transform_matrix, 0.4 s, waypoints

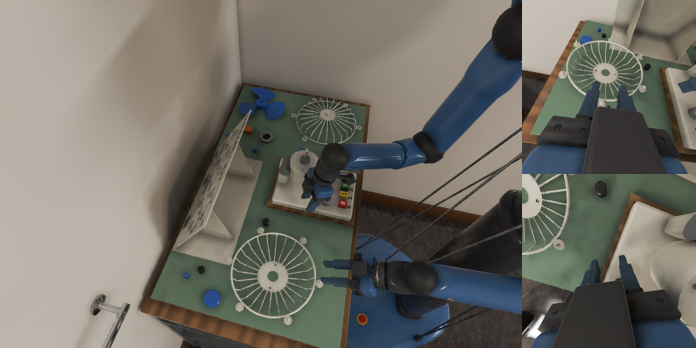R 432 -3 917, 17 10 -98, 50 -87 0, 36. L 345 220 952, 87 2 -49, 2 -100 0, 34. Base. Camera 449 524 1806, 15 -55 -82, -97 -26 0
right matrix: 0.849 0.499 0.171 0.432 0.489 -0.866 0.099 -0.003 0.198 -0.001 -0.980 0.917; gripper: 0.036
left matrix: 0.495 0.019 0.869 0.345 0.012 -1.000 0.015 0.220 0.869 0.003 -0.495 0.952; gripper: 0.034
base: 0.000 0.000 0.000

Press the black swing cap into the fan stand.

right matrix: 0.848 0.499 0.177 0.556 0.488 -0.866 0.106 0.060 0.207 -0.003 -0.978 0.904
left matrix: 0.495 0.019 0.869 0.345 0.012 -1.000 0.014 0.220 0.869 0.004 -0.495 0.952
